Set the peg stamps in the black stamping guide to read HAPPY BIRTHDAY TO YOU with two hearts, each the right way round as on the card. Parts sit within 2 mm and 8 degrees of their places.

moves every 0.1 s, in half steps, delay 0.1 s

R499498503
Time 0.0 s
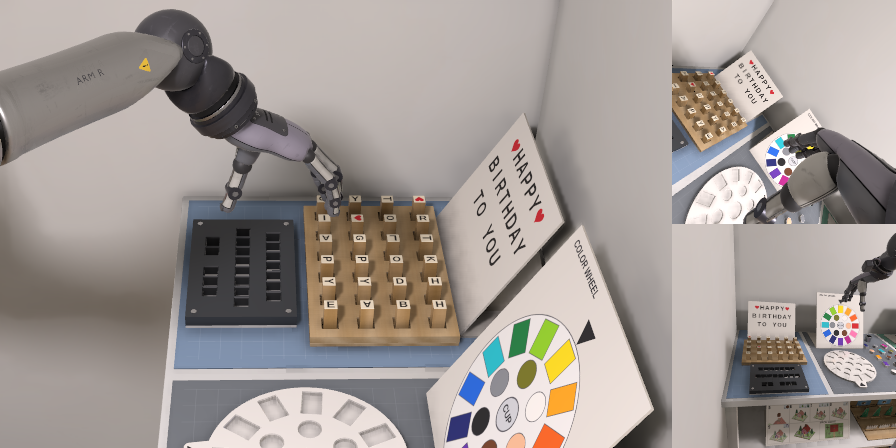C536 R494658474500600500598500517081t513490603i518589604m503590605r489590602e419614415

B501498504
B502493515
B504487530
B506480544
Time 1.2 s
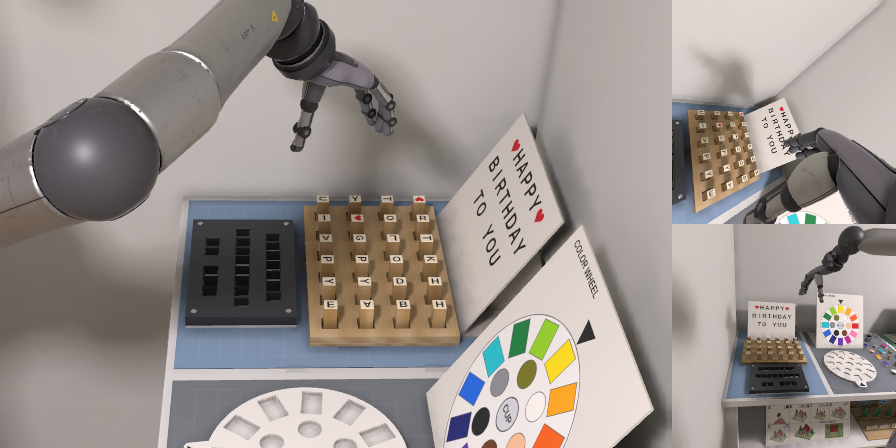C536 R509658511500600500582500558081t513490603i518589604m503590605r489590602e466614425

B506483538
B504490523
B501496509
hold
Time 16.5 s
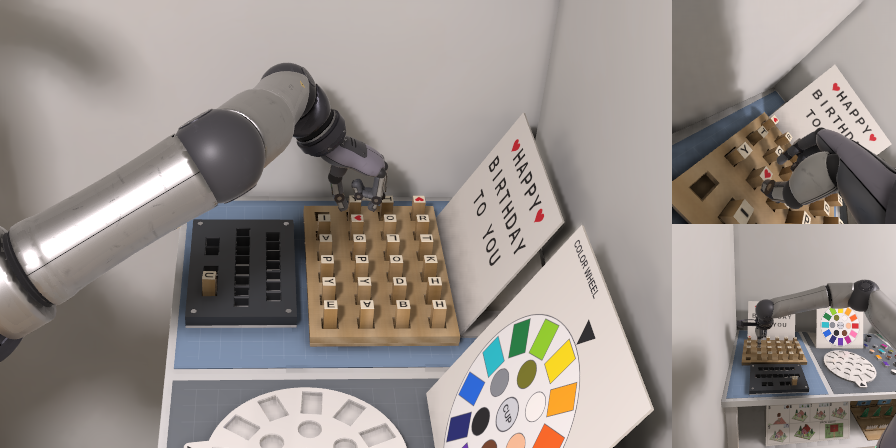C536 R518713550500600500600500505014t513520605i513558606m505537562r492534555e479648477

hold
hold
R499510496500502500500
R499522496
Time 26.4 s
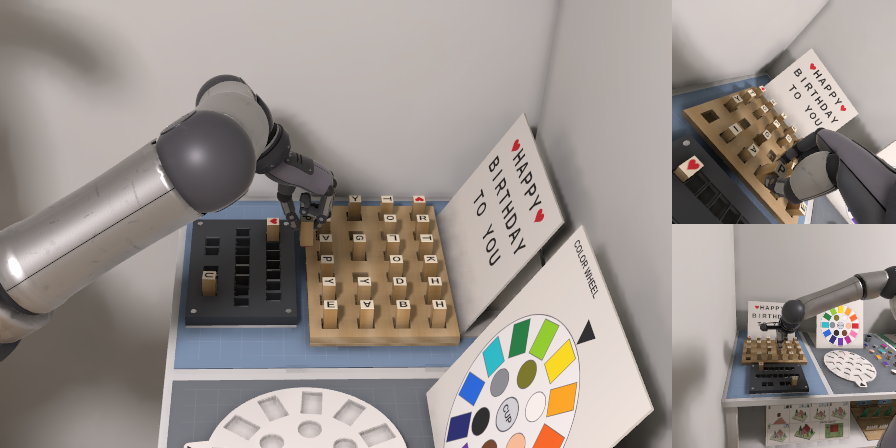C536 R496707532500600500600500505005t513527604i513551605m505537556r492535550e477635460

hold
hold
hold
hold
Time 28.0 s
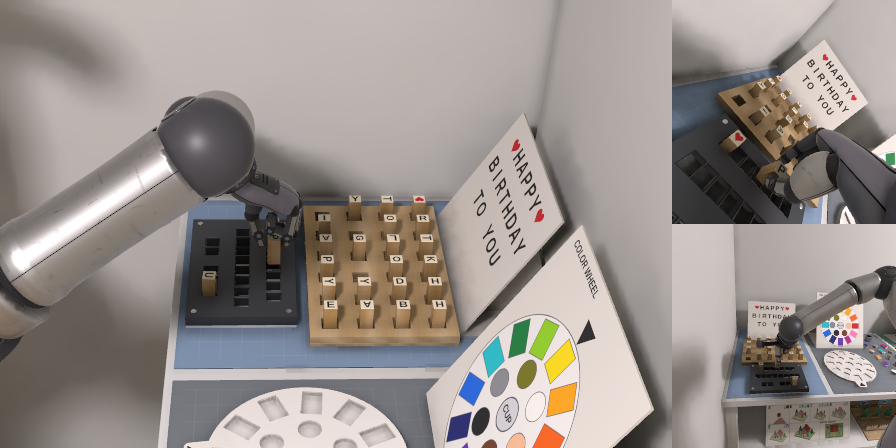C536 R491717532499600500600501503005t513527604i513551605m505537556r492535550e477638465

R498516501
R498516501e506512504
R498514501
R497510499
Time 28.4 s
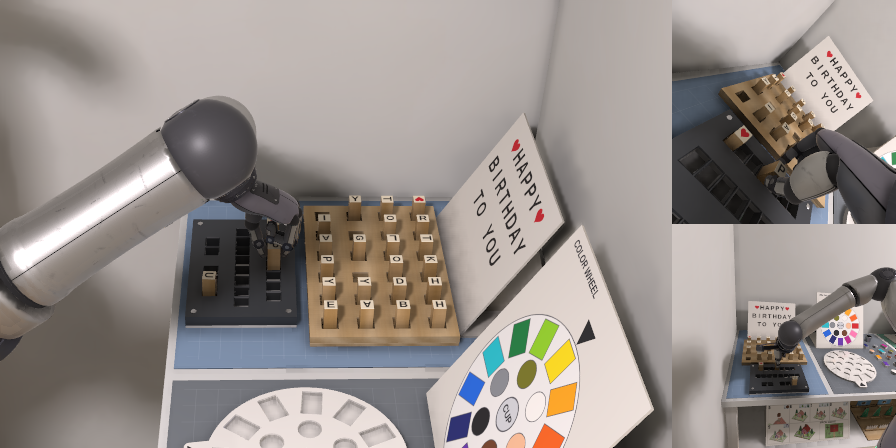C536 R491720532499600500600501503005t513527604i513551605m505537556r492535550e478639466

R497506499
hold
hold
R498498501500502500500t501505499i500497499
Rt500501500i500499500
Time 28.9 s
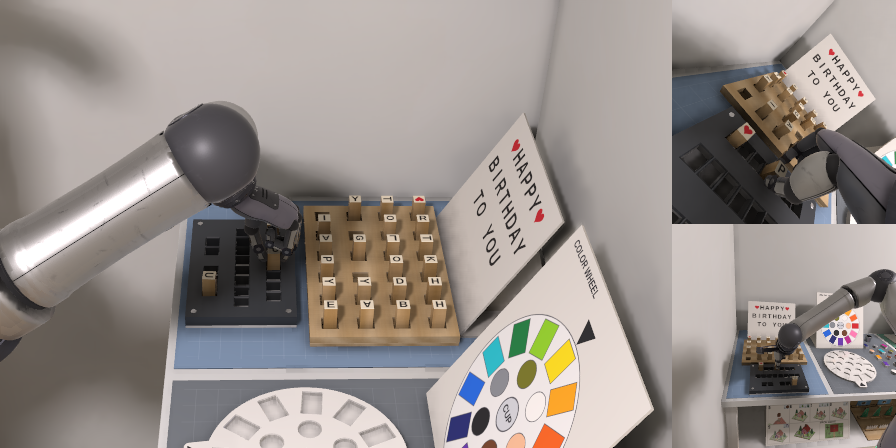C536 R491721532499600500600501503005t513527604i513551605m505537556r492535550e478640466

Rt500499500i500501500
R498496501t500498500i500502500
R498484501t500497500i500502500
R498468501t500498500
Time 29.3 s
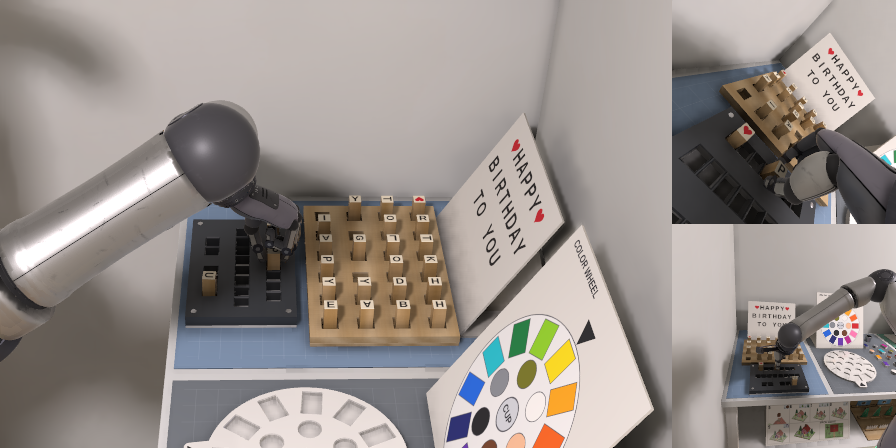C536 R491721532499600500600501502007t513525605i513553605m505537556r492535550e478639466

R500450500m500500501r500500501
R506442498t500497500i500503500m500500502r500499503
R523454493500498500500m500501503r500499504
R542472488i499503500m500501503r500499504e507502469
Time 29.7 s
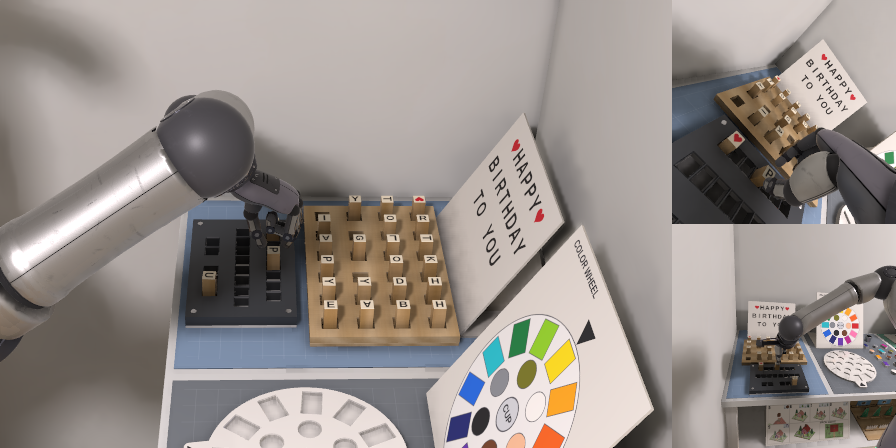C536 R492713532499600500600501502011t512523605i513555605m505537557r492534552e477636462

R562494482499498498500m500501503e515516468
R572506480499498498500m500500502r500500502
R568512482
R552510486500498500500m500500501
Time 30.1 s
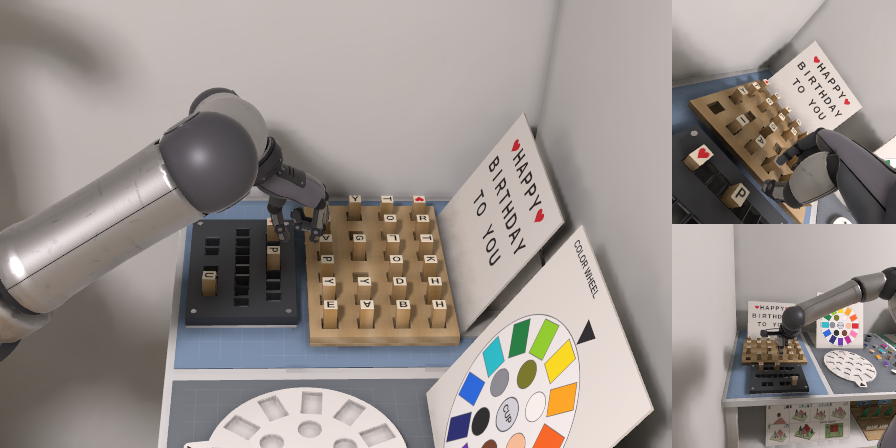C536 R502712529500600500600500504014t512521605i512558605m505538560r492534555e479639457

R531506492m500500501
hold
hold
Rm500499501
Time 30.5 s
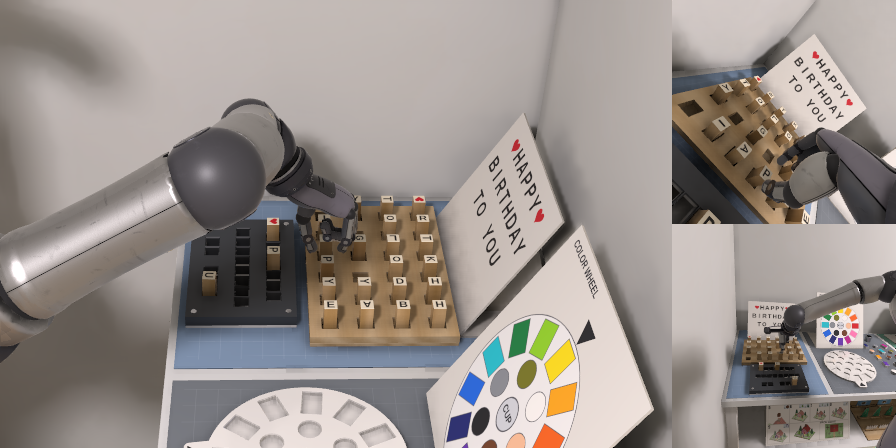C536 R508713528500600500600500505014t512521605i512558605m505537561r492534555e480640456

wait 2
R498508501m500500501
R498520501
R498530501
R498534501t500501500
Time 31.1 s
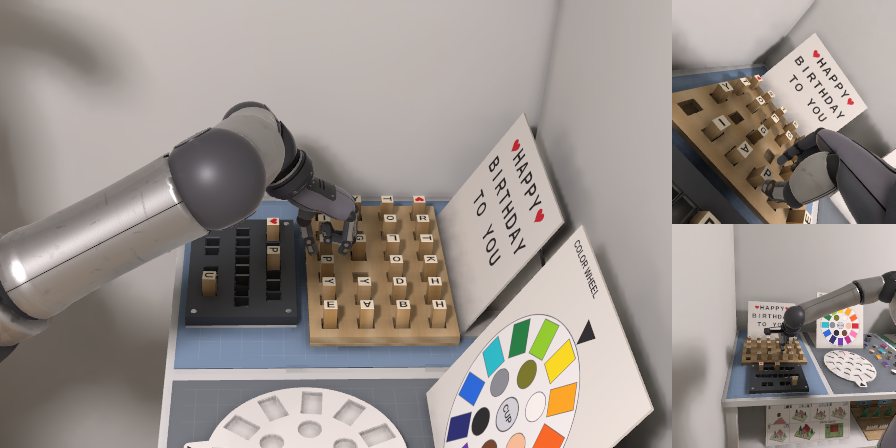C536 R508715528500600500600500504014t512521605i512558605m506537562r492534555e480641457

R498528501t501505499i501495499m500500499r500500499
R497520499t500502500i500498500m499500500r500500501
R498510501t501504499i501496499m500500499r500500499
Rt500505499i500496499m500500497r500500498
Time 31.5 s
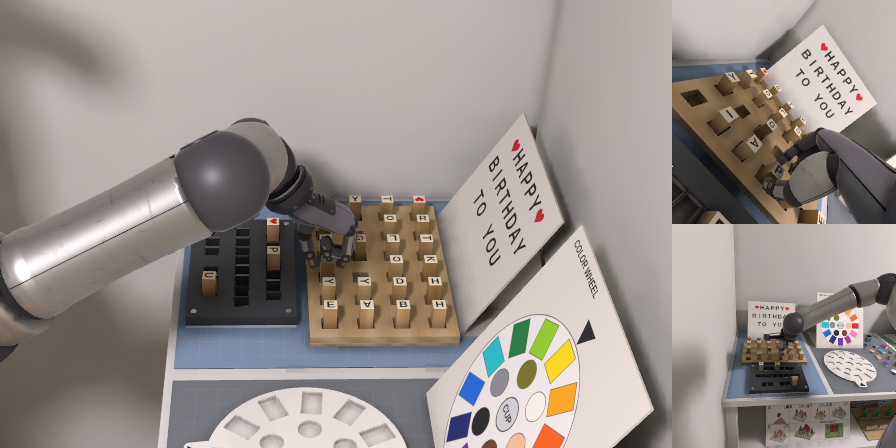C536 R508720527500600500600500504010t513524604i513555605m505537562r492534555e481642458

Rt500501500i500499500m500500501r500500499
Rt500502500i500498500m500500499r500500499
Rt500502500i500497500m500500498r500500498
R498496501t500504499
